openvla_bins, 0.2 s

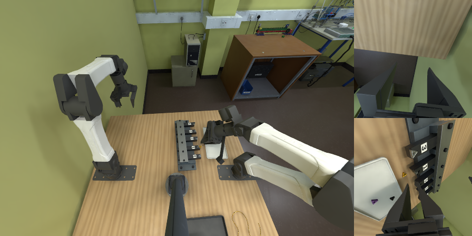R 138 127 629, -54 25 80, -83 -28 -47, 20. L -294 -70 711, -2 56 83, -100 -1 -2, 75. Camera 637, 0 -60 -80

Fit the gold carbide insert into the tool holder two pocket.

126 127 128 117 144 128 70 128 128 128 128 128 128 255
